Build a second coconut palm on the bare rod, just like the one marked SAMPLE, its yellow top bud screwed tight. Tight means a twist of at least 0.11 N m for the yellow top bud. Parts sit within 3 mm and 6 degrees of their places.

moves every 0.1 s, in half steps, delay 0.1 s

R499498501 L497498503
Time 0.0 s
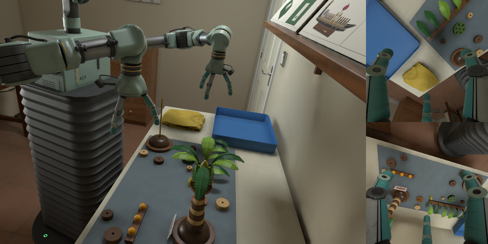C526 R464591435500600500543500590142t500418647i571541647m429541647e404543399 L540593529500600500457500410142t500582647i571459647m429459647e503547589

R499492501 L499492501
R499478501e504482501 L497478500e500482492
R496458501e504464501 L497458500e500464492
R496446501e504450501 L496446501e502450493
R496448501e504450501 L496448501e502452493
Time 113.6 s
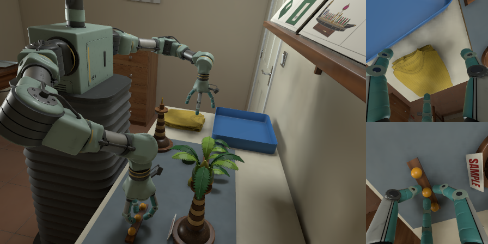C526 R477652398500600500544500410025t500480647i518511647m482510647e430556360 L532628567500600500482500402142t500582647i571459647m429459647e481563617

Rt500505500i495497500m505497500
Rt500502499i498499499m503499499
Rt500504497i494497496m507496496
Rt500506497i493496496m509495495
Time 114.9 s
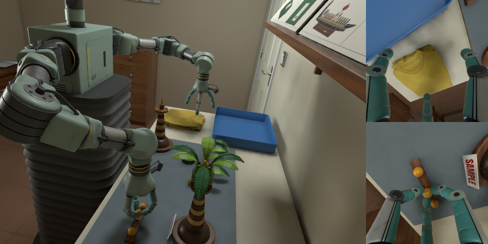C526 R477647399500600500544500410017t500485646i515509646m486508646e429554360 L532628567500600500482500402142t500582647i571459647m429459647e481563617

R510418602500490500500
R513412613500488500500e577450539
R514412618500488500500
R514414620500490500500
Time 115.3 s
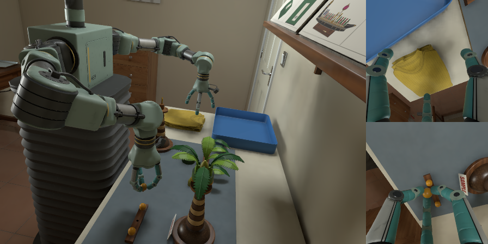C526 R479634415501600500549500413017t500485646i515509646m486508646e438547364 L532628567500600500482500402142t500582647i571459647m429459647e481563617

R514418623500490500500
R515424625500488500500
R518428625501488501500
R520432626501488501500
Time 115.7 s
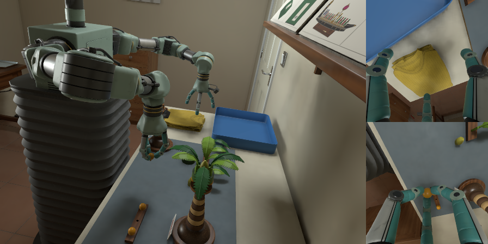C526 R482619437501600500555499416017t500485646i515509646m486508646e454538376 L532628567500600500482500402142t500582647i571459647m429459647e481563617

R522436629501490501500
R522440632500490500500
R524446633501490499500
R525452635501488499500
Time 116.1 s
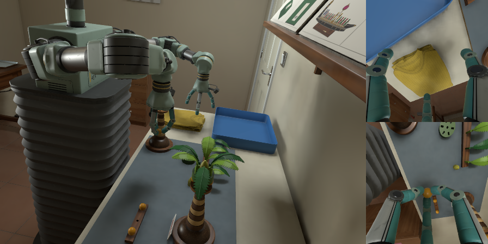C526 R486608460500600500561500420017t500485646i515509646m486508646e469531394 L532628568500600500482500402142t500582647i571459647m429459647e481563617

R528456635501488499500
R527462636501488499500
R525466638501490499500
R519478637501490501500
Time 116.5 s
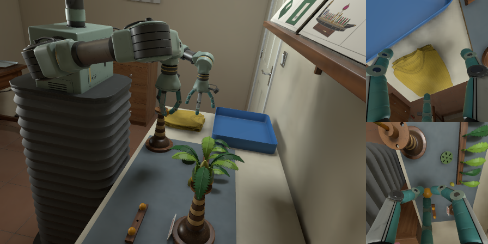C526 R491600484501600500566499425017t500485646i515509646m486508646e479526417 L532628568500600500482500402142t500582647i571459647m429459647e481563617

R514488635503490500500
R499508616501492499500
R488524590501494499500
R479530556
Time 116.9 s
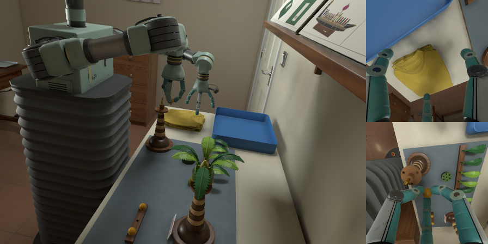C526 R494598509500600500570500429017t500485646i515509646m486508646e484526440 L532628568500600500482500402142t500582647i571459647m429459647e481563617

R480528528
R486516508m506497497
hold
hold
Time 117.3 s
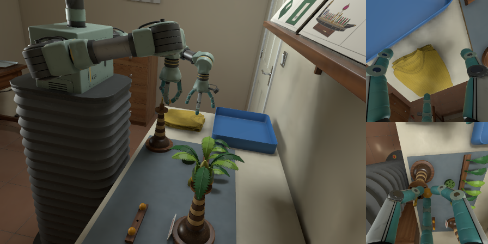C526 R491603516500600500571500430017t500485646i515509646m486508646e485529448 L532628568500600500482500402142t500582647i571459647m429459647e481563617

hold
hold
hold
hold
